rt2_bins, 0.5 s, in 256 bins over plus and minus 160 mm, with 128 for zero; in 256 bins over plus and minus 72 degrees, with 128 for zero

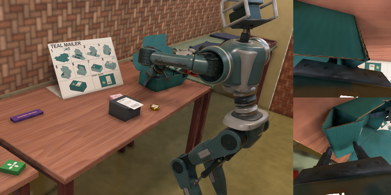R 498 -141 75, 49 54 -68, -12 82 56, 66. L 517 133 25, 48 10 -87, 1 99 12, 24. Base. Camera -647 1456 723, 60 -69 -41, -72 -69 10

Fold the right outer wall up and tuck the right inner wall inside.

0 129 162 136 119 129 125 128 128 128 128 128 128 128 200 128 128 128
